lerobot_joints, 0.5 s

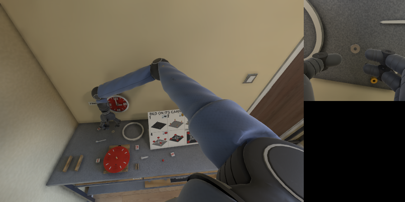R joints 88 18 -112 83 -67 1 83, 816 -38 62, -1 0 -100, 29 96 0, 39, tips 0 -34 162, 15 28 159, -15 27 160. Torso joints 794. Base. Camera 133 -46 840, 67 -38 -64, -49 -87 0
{"j1.pos": 88.3, "j2.pos": 18.1, "j3.pos": -112.2, "j4.pos": 83.5, "j5.pos": -67.5, "j6.pos": 0.8, "j7.pos": 82.7, "grip.pos": 26, "thumb_x.pos": 0.0, "thumb_y.pos": -34.1, "thumb_z.pos": 162.3, "index_x.pos": 15.2, "index_y.pos": 27.6, "index_z.pos": 159.4, "middle_x.pos": -15.2, "middle_y.pos": 27.5, "middle_z.pos": 159.8, "t1.pos": 794.0, "forward.pos": 0.0, "left.pos": 0.0, "turn_left.pos": 0.0}

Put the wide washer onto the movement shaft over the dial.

{"j1.pos": 85.4, "j2.pos": 17.0, "j3.pos": -112.9, "j4.pos": 80.8, "j5.pos": -65.7, "j6.pos": -1.1, "j7.pos": 81.4, "grip.pos": 25, "thumb_x.pos": 0.0, "thumb_y.pos": -31.3, "thumb_z.pos": 158.4, "index_x.pos": 15.2, "index_y.pos": 29.6, "index_z.pos": 160.1, "middle_x.pos": -15.2, "middle_y.pos": 29.5, "middle_z.pos": 160.5, "t1.pos": 794.0, "forward.pos": 0.0, "left.pos": 0.0, "turn_left.pos": 0.0}
